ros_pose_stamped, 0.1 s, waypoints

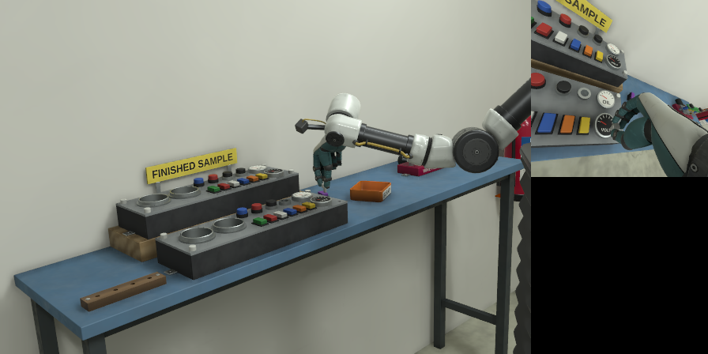R 599 -261 123, 0 0 -100, 50 -86 0, 7, tips 15 37 124, 24 60 125, 5 57 125, -10 43 56, -22 41 51. Base. Camera 325 1266 535, 27 -93 -24, -96 -26 -6
pose: {position: {x: 0.5988, y: -0.2605, z: 0.1234}, orientation: {x: 0.965, y: 0.261, z: -0.001, w: 0.000}}
gripper: {position: 0.0069}
thumb: {thumb_x: 0.0152, thumb_y: 0.0367, thumb_z: 0.1244}
index: {index_x: 0.0236, index_y: 0.0599, index_z: 0.1250}
middle: {middle_x: 0.0055, middle_y: 0.0573, middle_z: 0.1249}
ring: {ring_x: -0.0098, ring_y: 0.0425, ring_z: 0.0561}
little: {little_x: -0.0221, little_y: 0.0413, little_z: 0.0511}
base: {forward: 0.0000, left: 0.0000, turn_left: 0.000}

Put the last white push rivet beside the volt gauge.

pose: {position: {x: 0.5978, y: -0.2619, z: 0.1234}, orientation: {x: 0.964, y: 0.266, z: -0.002, w: 0.000}}
gripper: {position: 0.0000}
thumb: {thumb_x: 0.0154, thumb_y: 0.0484, thumb_z: 0.1204}
index: {index_x: 0.0226, index_y: 0.0541, index_z: 0.1231}
middle: {middle_x: 0.0054, middle_y: 0.0515, middle_z: 0.1221}
ring: {ring_x: -0.0099, ring_y: 0.0426, ring_z: 0.0558}
little: {little_x: -0.0217, little_y: 0.0413, little_z: 0.0518}
